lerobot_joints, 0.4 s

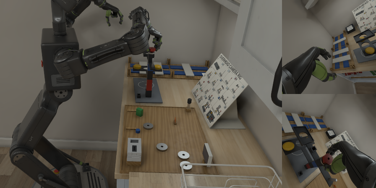R joints 113 19 -87 93 80 -82 59, 507 9 1189, 1 -4 -100, 96 28 0, 34, tips 13 21 124, 23 70 125, 6 69 125, -10 42 57, -21 40 52. L joints 109 86 -60 122 87 -95 38, 372 378 1247, 17 2 -99, -98 -8 -17, 60, tips 15 -10 124, 24 -84 126, 6 -85 126, -10 -40 66, -21 -39 59. Torso joints 450. Base. Camera 5 -1378 1667, 28 84 -46, 96 -28 5
{"right_j1.pos": 113.4, "right_j2.pos": 19.0, "right_j3.pos": -87.0, "right_j4.pos": 92.9, "right_j5.pos": 79.7, "right_j6.pos": -81.8, "right_j7.pos": 59.3, "right_grip.pos": 35, "right_thumb_x.pos": 12.7, "right_thumb_y.pos": 20.9, "right_thumb_z.pos": 124.2, "right_index_x.pos": 23.5, "right_index_y.pos": 69.7, "right_index_z.pos": 125.3, "right_middle_x.pos": 6.4, "right_middle_y.pos": 69.3, "right_middle_z.pos": 124.7, "right_ring_x.pos": -10.1, "right_ring_y.pos": 41.7, "right_ring_z.pos": 56.8, "right_little_x.pos": -21.4, "right_little_y.pos": 40.4, "right_little_z.pos": 51.9, "left_j1.pos": 108.8, "left_j2.pos": 86.1, "left_j3.pos": -59.8, "left_j4.pos": 122.3, "left_j5.pos": 86.7, "left_j6.pos": -95.0, "left_j7.pos": 38.4, "left_grip.pos": 62, "left_thumb_x.pos": 15.2, "left_thumb_y.pos": -9.7, "left_thumb_z.pos": 124.5, "left_index_x.pos": 24.1, "left_index_y.pos": -84.2, "left_index_z.pos": 125.9, "left_middle_x.pos": 6.0, "left_middle_y.pos": -84.7, "left_middle_z.pos": 125.8, "left_ring_x.pos": -9.6, "left_ring_y.pos": -39.9, "left_ring_z.pos": 65.9, "left_little_x.pos": -21.1, "left_little_y.pos": -38.8, "left_little_z.pos": 59.3, "t1.pos": 450.1, "forward.pos": 0.0, "left.pos": 0.0, "turn_left.pos": 0.0}

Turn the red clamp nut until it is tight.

{"right_j1.pos": 116.1, "right_j2.pos": 15.0, "right_j3.pos": -90.1, "right_j4.pos": 91.6, "right_j5.pos": 78.4, "right_j6.pos": -87.8, "right_j7.pos": 74.2, "right_grip.pos": 20, "right_thumb_x.pos": 19.9, "right_thumb_y.pos": 47.9, "right_thumb_z.pos": 117.2, "right_index_x.pos": 22.0, "right_index_y.pos": 56.9, "right_index_z.pos": 122.2, "right_middle_x.pos": 6.1, "right_middle_y.pos": 59.0, "right_middle_z.pos": 121.3, "right_ring_x.pos": -10.1, "right_ring_y.pos": 41.8, "right_ring_z.pos": 56.6, "right_little_x.pos": -21.2, "right_little_y.pos": 40.8, "right_little_z.pos": 51.6, "left_j1.pos": 108.8, "left_j2.pos": 86.2, "left_j3.pos": -59.8, "left_j4.pos": 122.3, "left_j5.pos": 86.7, "left_j6.pos": -94.9, "left_j7.pos": 38.4, "left_grip.pos": 62, "left_thumb_x.pos": 15.1, "left_thumb_y.pos": -9.9, "left_thumb_z.pos": 124.5, "left_index_x.pos": 24.1, "left_index_y.pos": -84.6, "left_index_z.pos": 125.8, "left_middle_x.pos": 5.9, "left_middle_y.pos": -85.2, "left_middle_z.pos": 125.8, "left_ring_x.pos": -9.6, "left_ring_y.pos": -40.3, "left_ring_z.pos": 65.8, "left_little_x.pos": -20.9, "left_little_y.pos": -39.0, "left_little_z.pos": 58.6, "t1.pos": 450.2, "forward.pos": 0.0, "left.pos": 0.0, "turn_left.pos": 0.0}
